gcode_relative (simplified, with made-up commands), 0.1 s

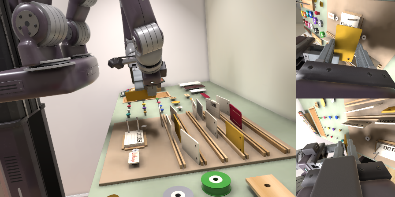R 331 -100 143, 3 70 -71, -2 -71 -70, 14. L 294 -76 134, -2 -71 -70, 3 70 -71, 55. Base. Camera 275 -832 292, 5 97 -23, 99 -9 -12

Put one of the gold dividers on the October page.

T1 G91 G1 X0.5 Y-1.1 Z1.4
T2 G91 G1 X0.0 Y0.0 Z0.0 A0.0 B0.0 C0.0 S51.2
